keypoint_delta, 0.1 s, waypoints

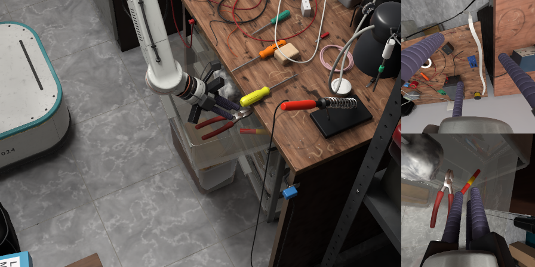R 82 1457 1021, 72 69 5, 69 -73 4, 20. L -182 1044 1637, 0 100 0, -44 0 90, 116. Camera 2041, 0 84 54, 100 0 0

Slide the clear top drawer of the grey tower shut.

R454480495518482511505488512 L500500499500500500500500500
